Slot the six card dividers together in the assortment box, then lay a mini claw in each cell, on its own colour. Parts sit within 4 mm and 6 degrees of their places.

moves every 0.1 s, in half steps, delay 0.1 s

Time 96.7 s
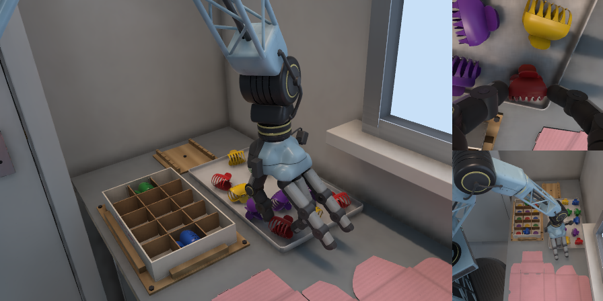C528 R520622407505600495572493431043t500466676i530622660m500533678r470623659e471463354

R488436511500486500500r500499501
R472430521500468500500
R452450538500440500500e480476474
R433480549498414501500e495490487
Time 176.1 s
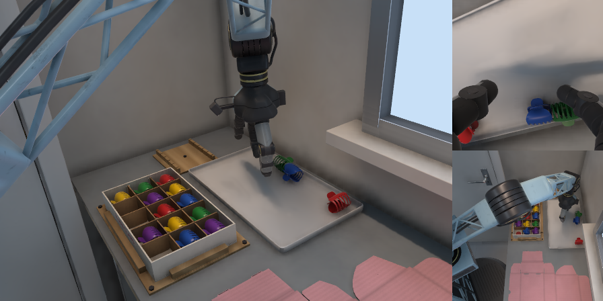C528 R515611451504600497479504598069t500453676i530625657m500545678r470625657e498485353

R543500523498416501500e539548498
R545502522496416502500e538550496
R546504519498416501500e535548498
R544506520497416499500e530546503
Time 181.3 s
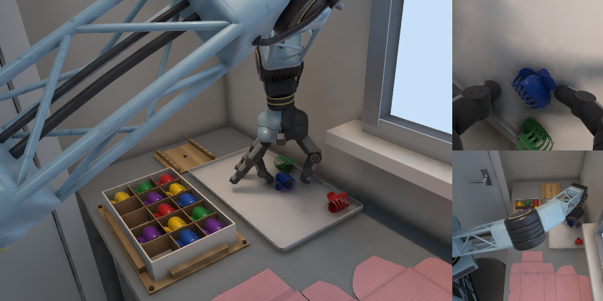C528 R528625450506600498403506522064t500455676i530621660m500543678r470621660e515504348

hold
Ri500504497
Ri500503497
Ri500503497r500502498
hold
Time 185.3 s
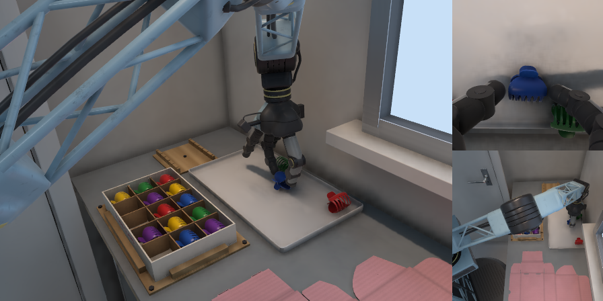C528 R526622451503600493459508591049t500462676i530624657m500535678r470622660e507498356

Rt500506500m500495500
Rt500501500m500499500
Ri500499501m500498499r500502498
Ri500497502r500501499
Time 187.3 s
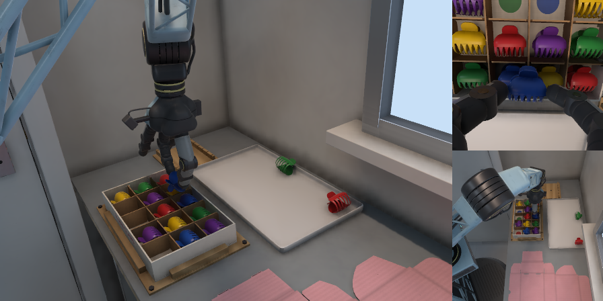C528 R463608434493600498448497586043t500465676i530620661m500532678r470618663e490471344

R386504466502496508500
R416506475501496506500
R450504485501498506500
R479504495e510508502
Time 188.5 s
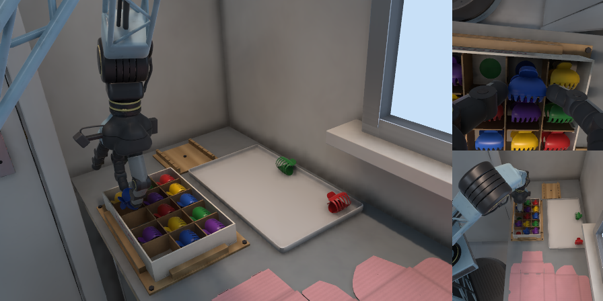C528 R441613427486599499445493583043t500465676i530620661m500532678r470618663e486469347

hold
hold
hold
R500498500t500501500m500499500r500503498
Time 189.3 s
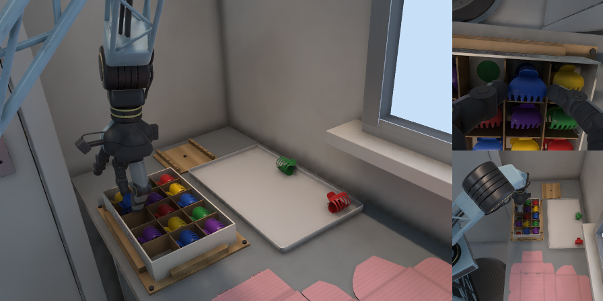C528 R441616427486599498445494583045t500465676i530620661m500533678r470618662e486471349

R500498500m500501500
R502488499t500496500m500504500r500501500
R508480503502500499500t500493500i500502498m500507500r500503497
R535478516504500498500t500490500i500503497m500510500r500504496
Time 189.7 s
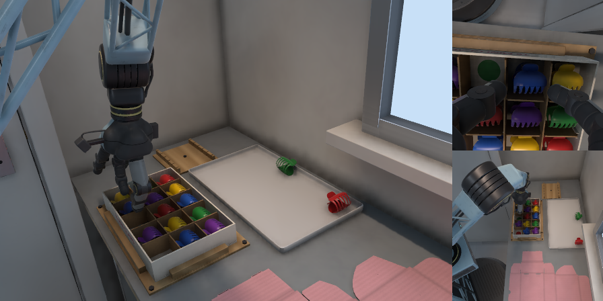C528 R441614427486599498445494583049t500462676i530620661m500535678r470619662e486470349

R567482531504500498500t500491500i500504497m500509500r500505496
R598490543505502497500e537522484
R615496550506502495500e543530487
R622500555506502495500r500505496
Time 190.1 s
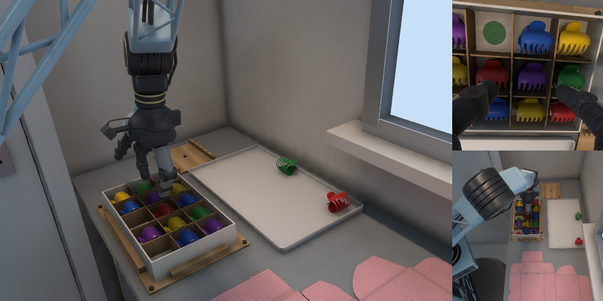C528 R456611434488599502445492583068t500453676i530625657m500544678r470621660e490471345

R625502556506502495500
R624502554509502495500r500502498
R624500554508500494500
R625500556508500494500e536542504
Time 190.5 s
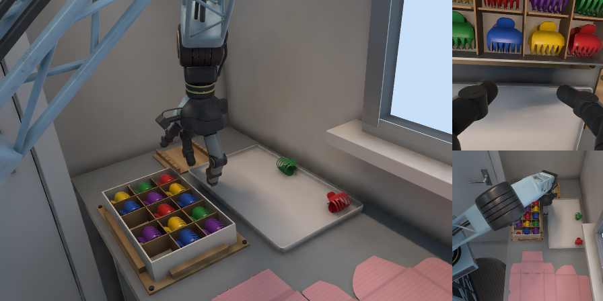C528 R482611446490599506446489583069t500453676i530624657m500545678r470624657e498479345

R623500557508502494500e537546506
R624502554510502493500e533548508
R622502555510502493500e530548514
R620504556508500494500e528552520
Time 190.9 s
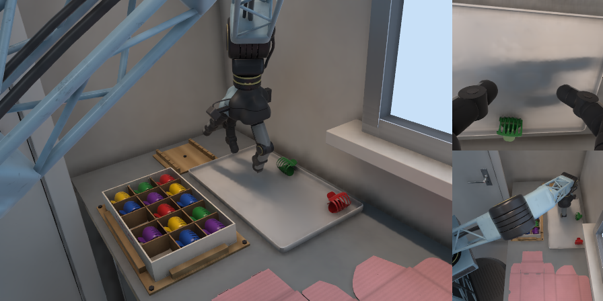C528 R508611457494599512446487583069t500453676i530624657m500545678r470624657e506489346

R614506552508500494500e525554523
R583512541e517544521
R547512526504502496500e510528515
R518506513
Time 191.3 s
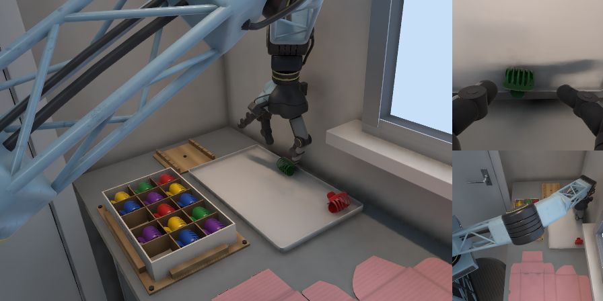C528 R529613467496599515446485583069t500453676i530624657m500545678r470624657e512500350

hold
hold
R500500500
hold
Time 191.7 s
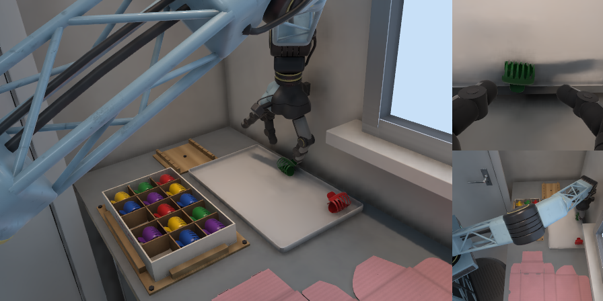C528 R530613468498599516446485583069t500453676i530624657m500545678r470624657e512502351

R502500495500502500500
R504500489500504500500
R507498487500506500500
R508498489500506500500
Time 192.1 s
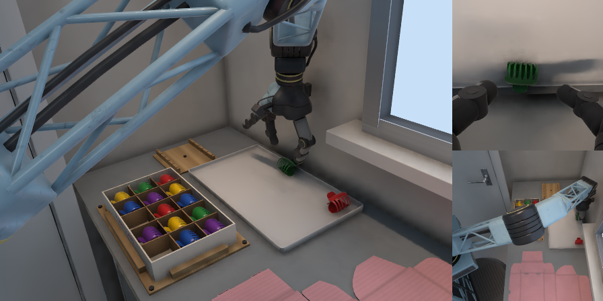C528 R531613466498599516448485584069t500453676i530624657m500545678r470624657e512501350

R505500493500504500500
hold
hold
hold
R497526504t500504500m500496500
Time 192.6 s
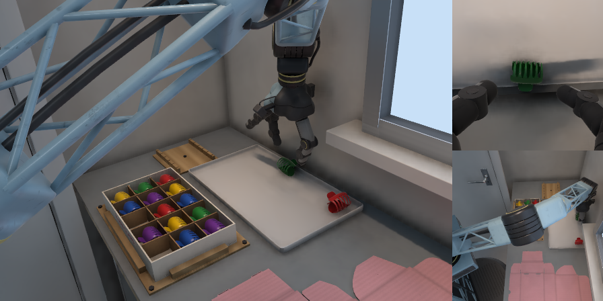C528 R532613465498599516450485585069t500453676i530624657m500545678r470624657e512500349

R499550507t500505500m500495500
R499550507t500505500m500495500
R502526504t500505500m500495500
R500508500t500505500m500495500
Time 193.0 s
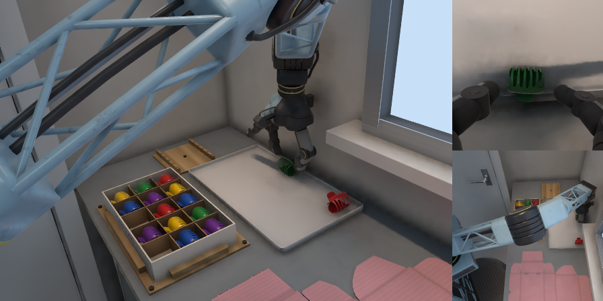C528 R532621467498599516450485585061t500456676i530624657m500541678r470624657e513504352

R500504500t500505500m500495500
Rt500505500m500495500
Rt500505500m500495500
Rt500505500m500495500
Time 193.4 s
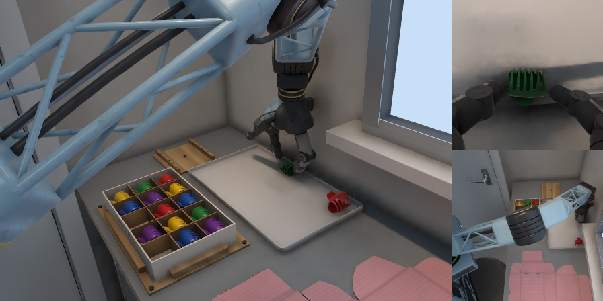C528 R532622466498599516450485585051t500461676i530624657m500536678r470624657e513505352

Rt500505500m500495500
Rt500505500m500495500
Rt500501500i500499501m500498500r500499501
Ri500498501m500498499r500498502
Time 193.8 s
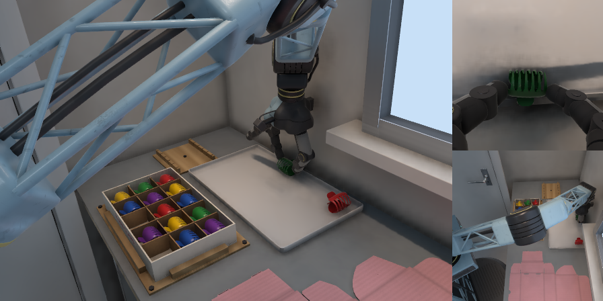C528 R532622466498599516450485585043t500466676i530624657m500532679r470624657e513505352

R500496500r500497503
R500476496i500498501r500498502
R497454490500502500500i500499501
R485434479499516498500e480446474
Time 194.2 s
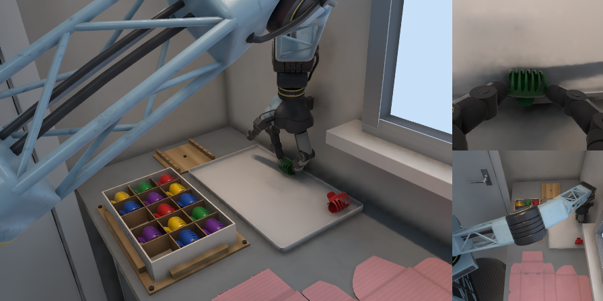C528 R532620466498599516450485585043t500465676i530622659m500532678r470622659e513504352

R469430469499534498500
R450452463498552496500
R436480463496562497500
R431498465496568497500
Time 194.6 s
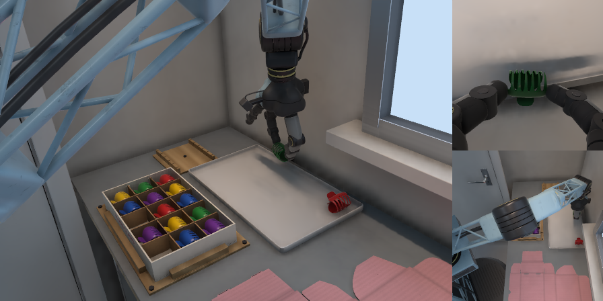C528 R526608460504599516470486594043t500465676i530621660m500532678r470622660e506489347

R435500464496570497500
R433498460495572498500e422442524
R429500462495572498500e427452524
R428500460495574498500
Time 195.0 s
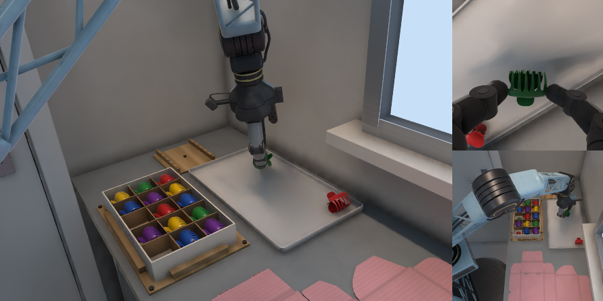C528 R512608453512599510519488597043t500465676i530621660m500532678r470622660e489474351

R426498459493576499500
R425498457493578499500
R420500457494584501500
R418500456494588501500e446478516
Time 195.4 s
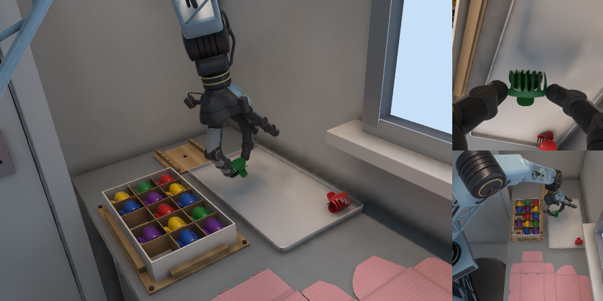C528 R497608444515599499567490574043t500465676i530621660m500532678r470622660e473466356

R416500453493590504500
R414500449493592504500
R409498448494596505500
R403498446496602504500
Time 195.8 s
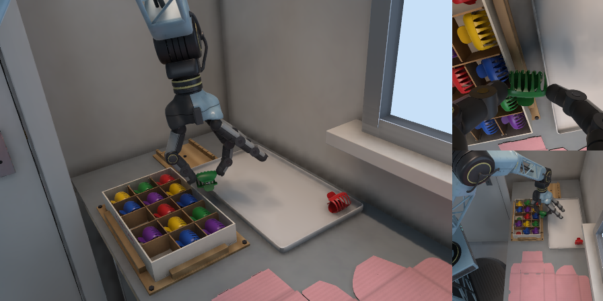C528 R480608434509599488598494518043t500465676i530621660m500532678r470622660e462461358

R404500443496606506500e460474482
R400502440497606508500e464472473
R404504443499602507500e466470468
R426504456499578507500e471476474
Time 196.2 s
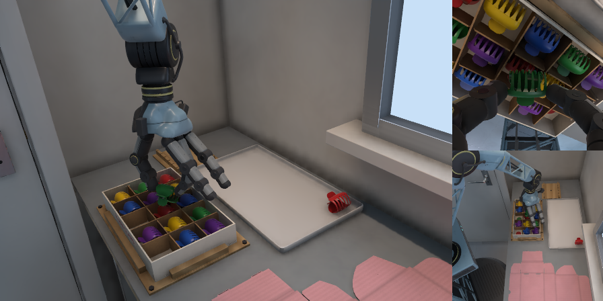C528 R459608422494599485584497446043t500465676i530621660m500532678r470622660e452455355

R455504473500548504500e483488484
R481504489499522503500
R494502496
hold
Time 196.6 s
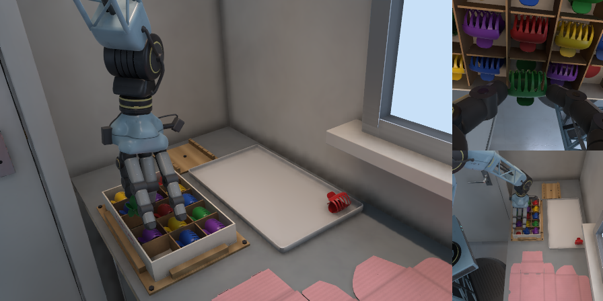C528 R448609415486598490556499417043t500465676i530621660m500532678r470622660e447451351

hold
hold
R500502500497500499500
R500516500496500497500
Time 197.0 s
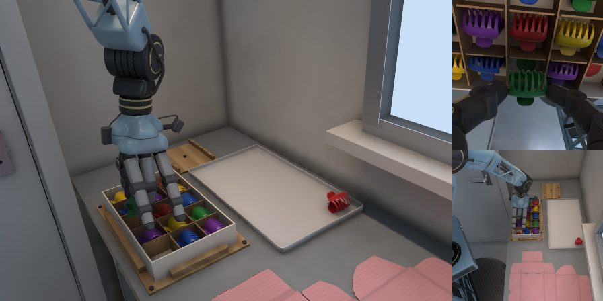C528 R448609415486598489556499417043t500465676i530621660m500532678r470622660e447451351

R498530501
R500534500499500498500
R502528499
R500516500
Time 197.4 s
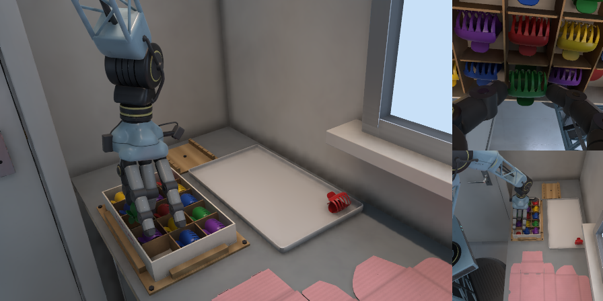C528 R448614415487598487556497417043t500465676i530621660m500532678r470622660e448453355

hold
hold
hold
R500498500m500499500
R500496500t500499500m500499500
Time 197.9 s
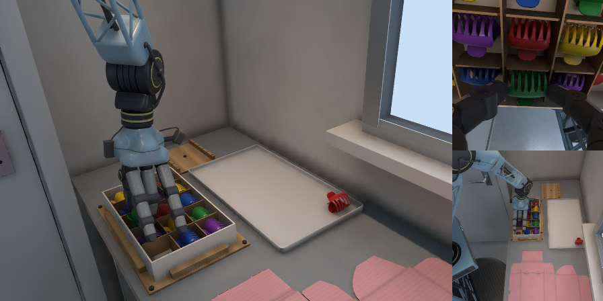C528 R448616415487598488556497417043t500465676i530621660m500532678r470622660e448454356

Rm500501500
Rt500499500m500501500
Rt500499500m500502500
R500498500t500498500m500502500
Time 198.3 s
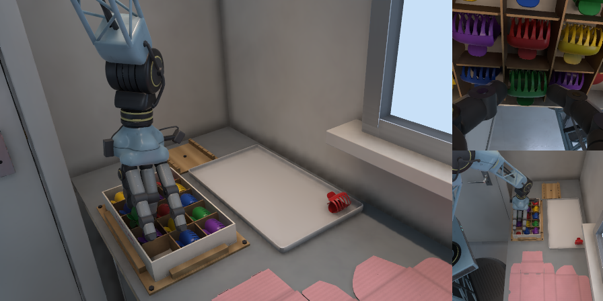C528 R448615415487598488556497417045t500464676i530621660m500533678r470622660e448454356

R502490499t500495500i500501500m500505500
R507480501500492500500t500492500i500502498m500508500r500502499
R533478503497468504500t500490500i500502498m500510500r500502498
R564482506496442506500i500502498m500508500r500502498
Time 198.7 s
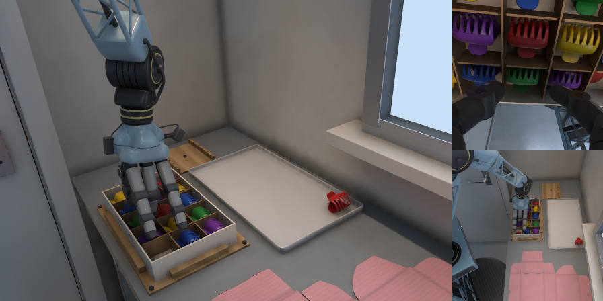C528 R449613415488598487557497418054t500460676i530622659m500537678r470622659e448453355

R589492507494422510500i500502498r500502498e559524506
R599498506494408510500r500503497e566532511
R609502508490400507500r500504496e562536516
R612502509489396505500e553534516
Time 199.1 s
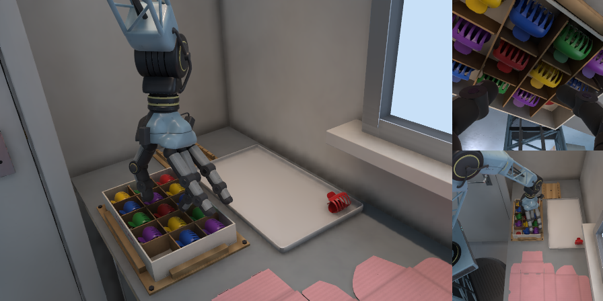C528 R465611416491597478591499458068t500453676i530624657m500545678r470622660e458458356

R614500508488394504500e545530513
R614500508487392500500e536524509
R614500508487392497500r500503497
R611502507488392495500
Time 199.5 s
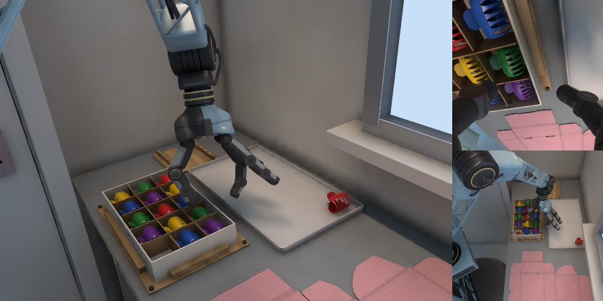C528 R489611418509595470595501533069t500453676i530624657m500545678r470622660e468464358

R613500506491392491500
R614500503493392490500e517494471
R614500503495392489500r500503497e522488460
R614502500495394487500e522486451
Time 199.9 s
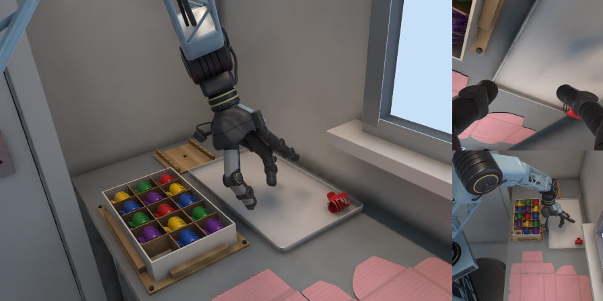C528 R513611420534592480545503589069t500453676i530624657m500545678r470621661e473465355

R613504501500394487500e525488447
R611512502501398488500r500503497e534496447
R591518503502420490500e537504461
R565522505504448494500r500503497
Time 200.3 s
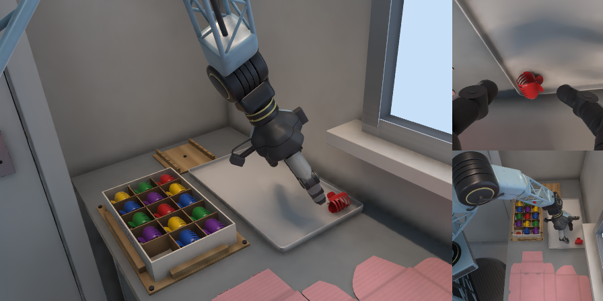C528 R537612421546588509472505596069t500453676i530624657m500545678r470619662e480463344

R532516506503474496500r500503497
R512506501504490498500r500503497
Rr500503497
R498498501
